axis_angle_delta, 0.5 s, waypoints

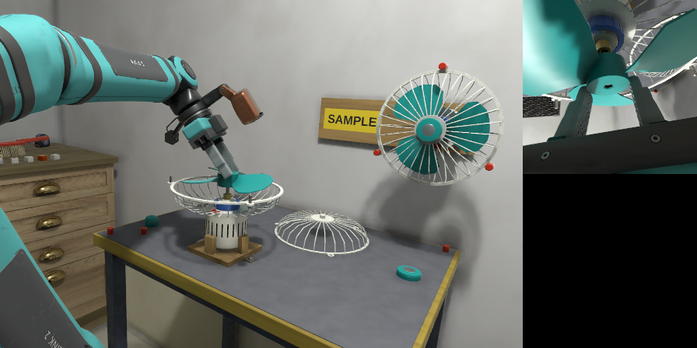R 357 -5 1039, 25 -54 -81, 91 42 0, 44. Camera -216 -491 1185, 80 56 -20, 58 -81 6

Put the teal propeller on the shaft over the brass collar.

position: 0.0 0.1 -2.0; rotation: 0.88 0.18 0.45 0.1; gripper: 3.4
